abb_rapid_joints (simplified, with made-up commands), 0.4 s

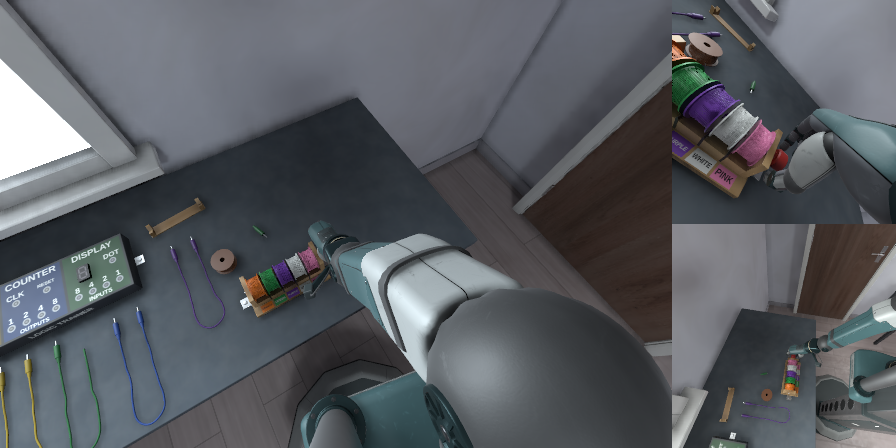R joints -93 29 126 -14 -6, 22 503 55, 6 5 -100, -14 99 4, 23, tips 16 20 124, 15 73 126, 7 44 74. Torso joints 604. Base. Head 72 63. Camera -40 232 735, 14 43 -89, 95 -32 0
MoveAbsJ [-93.0,29.4,125.6,-14.4,-6.2], v10, fine, tool0;
g_MoveTo 23.0;
Set_thumb [15.7,20.3,124.4];
Set_index [14.9,73.0,125.5];
Set_middle [6.5,43.6,73.6];
Set_torso [603.5];
Set_base [0.0,0.0,0.0];
Set_head [71.6,63.1];

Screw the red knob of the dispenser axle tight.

MoveAbsJ [-92.8,45.4,138.1,-80.0,-2.0], v800, fine, tool0;
g_MoveTo 11.9;
Set_thumb [14.7,32.3,124.4];
Set_index [14.9,61.0,125.5];
Set_middle [6.5,43.7,74.7];
